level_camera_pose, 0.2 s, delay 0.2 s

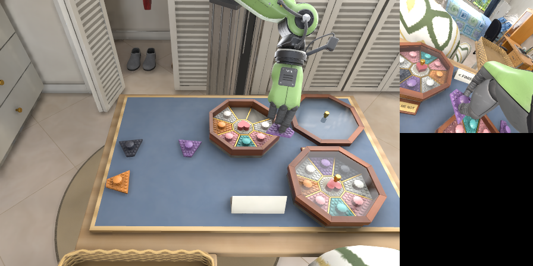R 199 478 448, 3 100 -4, -28 -3 -96, 6, tips 15 32 124, 15 63 125, 7 45 63, -10 43 56. Base. Camera 604, 1 75 66, 100 -1 0
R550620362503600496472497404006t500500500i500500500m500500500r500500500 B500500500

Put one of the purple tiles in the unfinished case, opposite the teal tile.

R548621362503600496472497404000t500511497i501489497
